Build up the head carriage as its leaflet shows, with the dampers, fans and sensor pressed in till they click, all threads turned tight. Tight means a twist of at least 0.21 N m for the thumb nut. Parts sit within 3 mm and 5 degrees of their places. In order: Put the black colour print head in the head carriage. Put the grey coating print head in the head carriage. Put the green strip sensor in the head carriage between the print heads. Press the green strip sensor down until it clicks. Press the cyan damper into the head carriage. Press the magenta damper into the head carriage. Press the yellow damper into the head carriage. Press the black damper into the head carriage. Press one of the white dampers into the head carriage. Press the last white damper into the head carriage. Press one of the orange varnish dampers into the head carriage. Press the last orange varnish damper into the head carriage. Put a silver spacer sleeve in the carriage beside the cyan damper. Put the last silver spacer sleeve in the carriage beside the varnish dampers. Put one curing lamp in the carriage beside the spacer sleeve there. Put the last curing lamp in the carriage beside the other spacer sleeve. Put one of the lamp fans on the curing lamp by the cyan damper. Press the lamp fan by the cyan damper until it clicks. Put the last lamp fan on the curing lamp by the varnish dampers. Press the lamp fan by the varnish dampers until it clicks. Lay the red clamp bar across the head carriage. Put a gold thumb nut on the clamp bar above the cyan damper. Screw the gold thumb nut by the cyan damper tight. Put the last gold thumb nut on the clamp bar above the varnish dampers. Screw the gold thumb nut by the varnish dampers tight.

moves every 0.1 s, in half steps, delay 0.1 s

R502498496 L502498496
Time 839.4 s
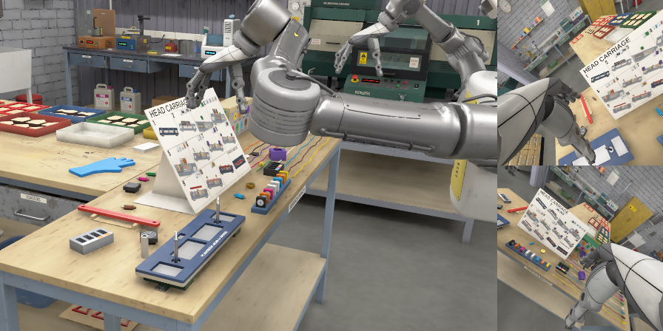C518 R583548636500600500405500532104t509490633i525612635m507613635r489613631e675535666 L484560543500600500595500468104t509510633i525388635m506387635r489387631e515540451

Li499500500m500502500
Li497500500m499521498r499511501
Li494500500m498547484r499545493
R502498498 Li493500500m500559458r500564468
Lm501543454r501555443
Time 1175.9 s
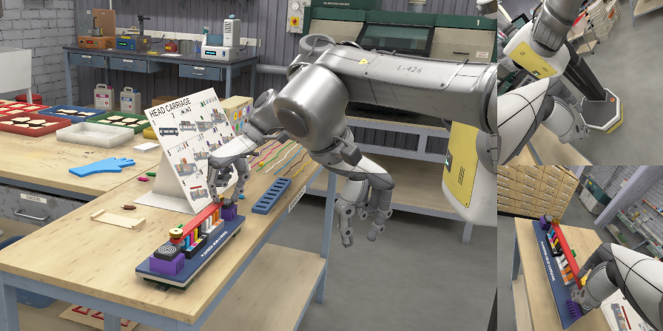C518 R491612531499600499406499465016t515530633i518578636m507547581r489543571e550537620 L546583427500600500414500449017t515473634i516426635m507453580r489457571e591524368

R481502557t500497501
R478502539i499488499
R473498511i500488498
R476496495i500496499
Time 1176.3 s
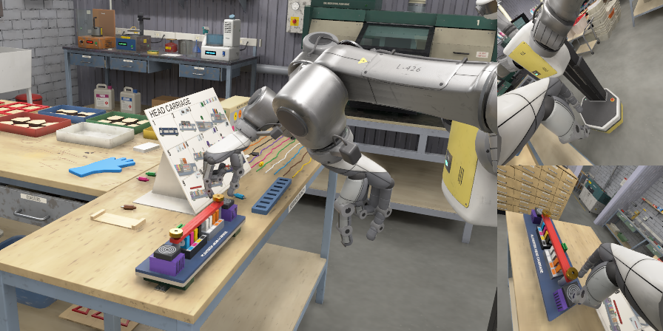C518 R486612539500600500406500466016t515527634i516573635m507547580r489543571e552535623 L546583428500600500414500450017t515473634i516426635m507453580r489457571e591524368

Ri500501500
hold
hold
R486498497
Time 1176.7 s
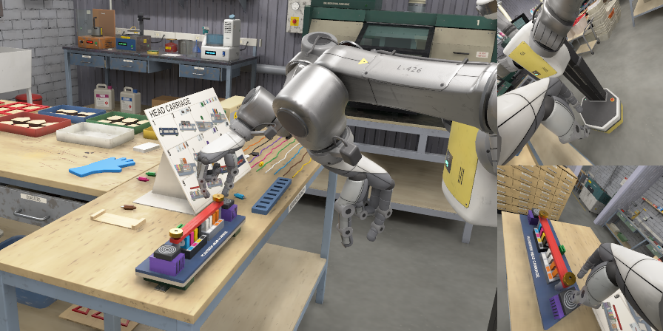C518 R484612537500600500406500466016t515527634i516573635m507547581r489543571e551535622 L546583427500600500414500449017t515473634i516426635m507453580r489457571e591524368

R473500489
R486500471
R506498460
R519496453500500500500
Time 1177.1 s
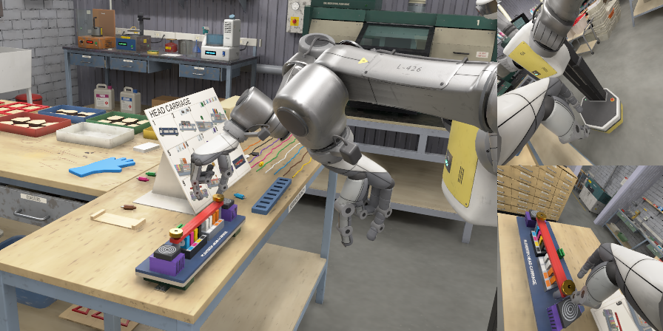C518 R481612533500600500406500466023t514520635i516573635m507547581r489543571e548536617 L546583427500600500414500450017t515473634i516426635m507453580r489457571e591524369

R529496449t501508499
R545498474t503514498e498498496
R559500511t502514498e515494527
R540500538t501504499
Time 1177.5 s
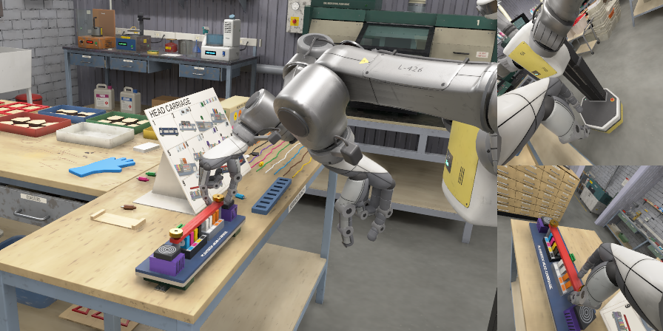C518 R489612528500600500406500466015t515529634i516573635m507547581r489543571e548536616 L546584427500600500414500449017t515473634i516426635m507453580r489457571e591524368

R509498551t500499500
R489498552
R477500555t500497501i499494499
R460500528i499487498
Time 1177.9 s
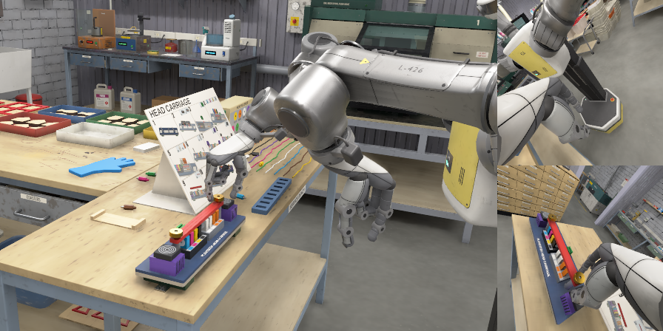C518 R488612537500600500406500466019t515528634i516580636m507547581r489543571e552536623 L546583427500600500414500449017t515473634i516426635m507453580r489457571e591524368

R444498493i500489498
R462498464i500498500e472500452
R495498452
R517496453i500502501
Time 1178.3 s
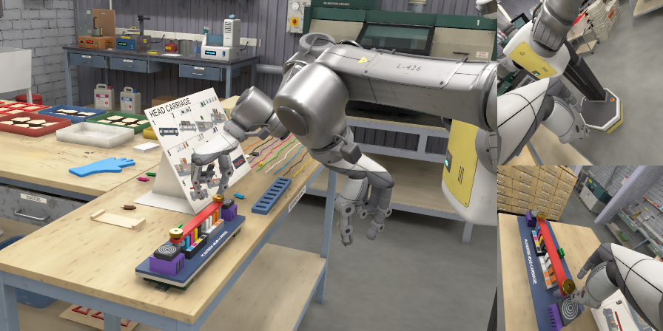C518 R481612533501600501406501466024t513520635i516572635m507547580r489543571e548535616 L546583427500600500414500450017t515473634i516426635m507453580r489457571e591524369

R529496451t502509499
R545498478t503515498
R559500511t503514498
R540500538t501504499e522496541
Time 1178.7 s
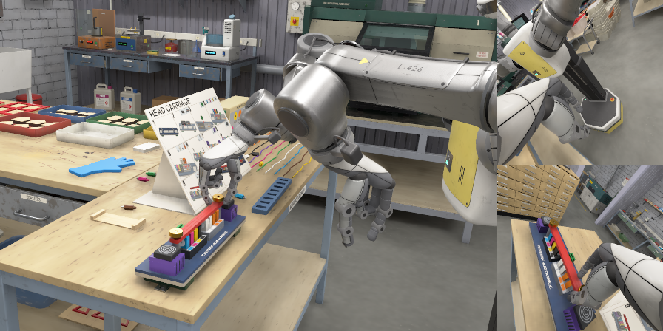C518 R490612528500600500406500466014t515530634i516574636m507547580r489543571e548536617 L546584427500600500414500449017t515473634i516426635m507453580r489457571e591524368

R509498549t500498501
R489498552
R477500555
R458500530t500499500i499486498
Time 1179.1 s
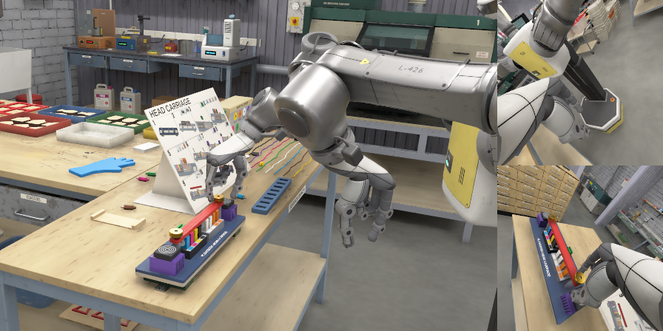C518 R488612537500600500406500466019t515528635i516581637m507547580r489543571e552535623 L546583427500600500414500449017t515473634i516426635m507453580r489457571e591524368

R444498493i500489498
R464498464i500498499e473498450
R497498452i500501500e478500459
R515496453i500503501
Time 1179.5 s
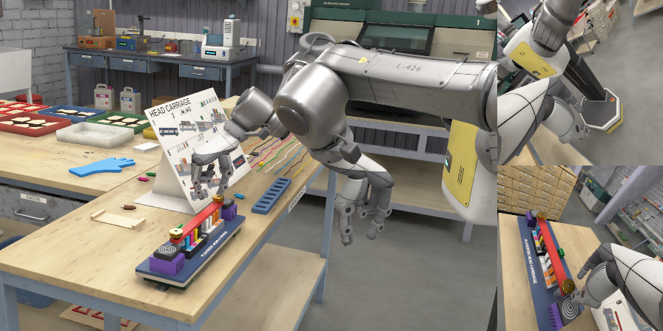C518 R481612533501600501406501466022t514521635i516572635m507547580r489543571e548535616 L546583427500600500414500450017t515473634i516426635m507453580r489457571e591524369

R527496451t501507499
R547498474t503514498i500501500
R560498507t503514498
R540498536t501505500
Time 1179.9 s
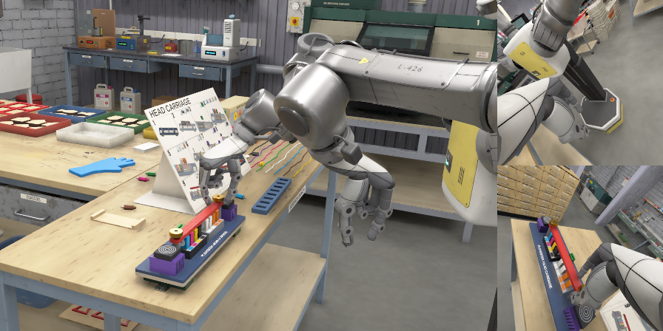C518 R490612528500600500406500466014t515529634i517573635m507547581r489543571e548536616 L546584427500600500414500449017t515473634i516426635m507453580r489457571e591524368

R509498551t500499501e518494531
R489500553t499497501
R477502557i499496499
R466502546i497492499
